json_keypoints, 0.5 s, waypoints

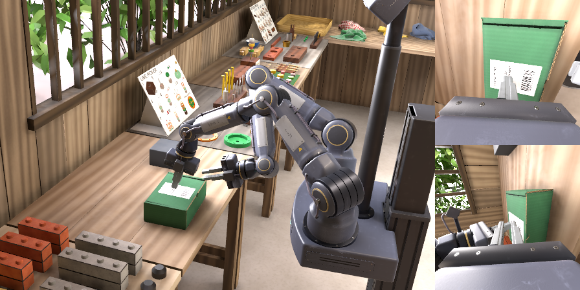R 495 -119 131, 95 -6 -32, -32 1 -95, 14. L 595 -73 99, 24 -1 -97, -97 5 -24, 0. Base. Camera 146 1523 1030, 17 -89 -42, -98 -21 6
{"right": {"points": [381.3, -112.6, 170.0, 500.3, -119.4, 147.6, 489.3, -119.0, 115.3]}, "left": {"points": [566.1, -71.2, 216.0, 585.3, -72.3, 97.1, 604.7, -73.4, 101.9]}, "base": [0.0, 0.0, 0.000]}

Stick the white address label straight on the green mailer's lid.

{"right": {"points": [401.8, -221.6, 223.0, 507.9, -227.9, 164.8, 487.5, -226.9, 137.4]}, "left": {"points": [567.4, -71.2, 206.4, 585.9, -72.2, 87.4, 605.8, -73.3, 92.2]}, "base": [0.2, 0.0, 0.000]}
